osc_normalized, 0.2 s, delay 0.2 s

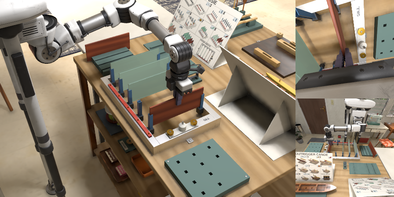R 610 -395 134, 0 0 -100, -1 -100 0, 5. Base. Camera 12 -1184 992, 38 65 -65, 86 -51 0

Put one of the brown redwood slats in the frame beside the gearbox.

[0.001, 0.000, 0.006, 0.000, 0.000, 0.000, 0.70, 0.000, 0.000, 0.000]
